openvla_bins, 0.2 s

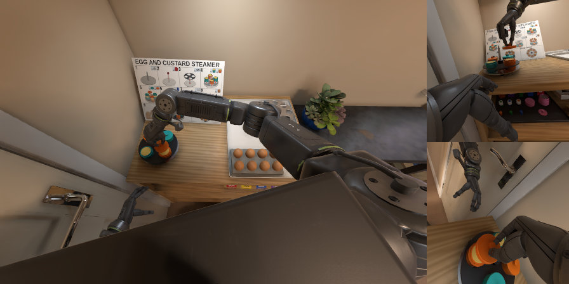R -220 6 580, 0 50 87, -88 42 -24, 3, tips 13 28 105, 14 49 106, 6 37 56, -9 35 49, -18 34 45. L -264 238 581, 48 3 87, 33 92 -22, 81, tips 13 10 103, 18 -89 104, 3 -90 105, -11 -90 102, -24 -88 86. Base. Head -15 60. Camera 631, 0 -50 -87

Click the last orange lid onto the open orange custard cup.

126 135 141 128 127 129 0 128 128 128 128 128 128 128 128 128 128 128 128 128 128 128 128 128 128 128 128 128 255 128 128 128 128 128 128 128 128 128 128 128 128 128 128 128 128 128 128 128 128
